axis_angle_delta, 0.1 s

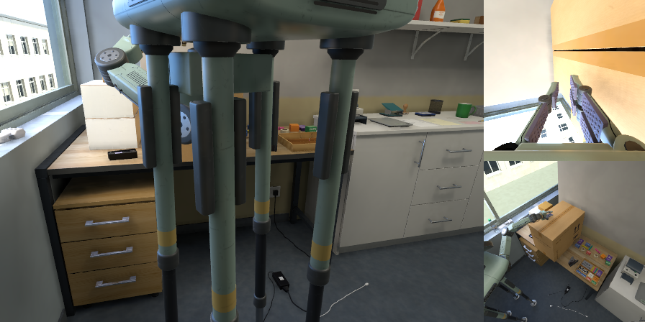R 872 -256 1257, 87 -36 -34, -31 13 -94, 20. Base. Camera -512 353 1194, 77 -54 -33, -57 -82 2

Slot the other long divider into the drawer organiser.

position: 0.0 0.0 0.0
base: 0.4 1.1 0.1
